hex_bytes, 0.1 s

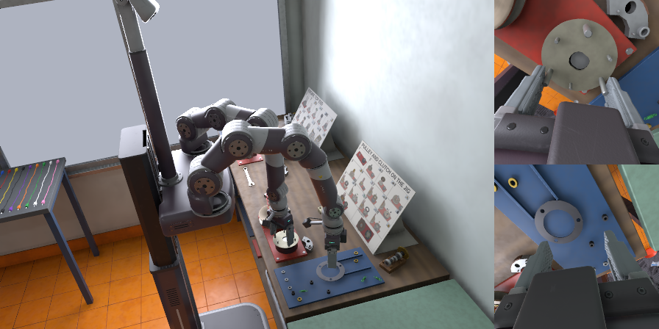R 180 1058 1041, -1 100 0, -21 0 -98, 74. L 11 1111 1221, 0 100 0, 67 0 -74, 83. Base. Camera 1188, -6 53 85, 99 11 0

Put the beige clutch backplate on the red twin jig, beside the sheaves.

800800800800800800366804801829800800800378800800800
